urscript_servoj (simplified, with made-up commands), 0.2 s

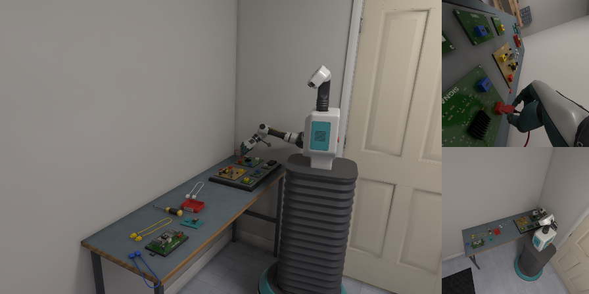R joints 17 46 86 88 -66 -97, 531 -396 99, 58 2 -82, 18 97 15, 6, tips 16 32 124, 16 62 125, 6 45 62, -11 43 56, -22 42 51. Torso joints 375. Base. Camera -52 1759 888, 31 -90 -31, -94 -33 1
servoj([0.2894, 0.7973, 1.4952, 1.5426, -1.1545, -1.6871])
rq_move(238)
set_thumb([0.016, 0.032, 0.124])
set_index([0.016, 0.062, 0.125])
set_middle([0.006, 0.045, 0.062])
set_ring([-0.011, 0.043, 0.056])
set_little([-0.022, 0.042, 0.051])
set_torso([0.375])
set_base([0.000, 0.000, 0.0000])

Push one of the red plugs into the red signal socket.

servoj([0.2910, 0.7671, 1.4936, 1.5138, -1.1288, -1.7037])
rq_move(255)
set_thumb([0.017, 0.045, 0.120])
set_index([0.018, 0.048, 0.121])
set_middle([0.006, 0.044, 0.063])
set_ring([-0.010, 0.043, 0.055])
set_little([-0.022, 0.042, 0.050])
set_base([0.000, 0.000, -0.0001])
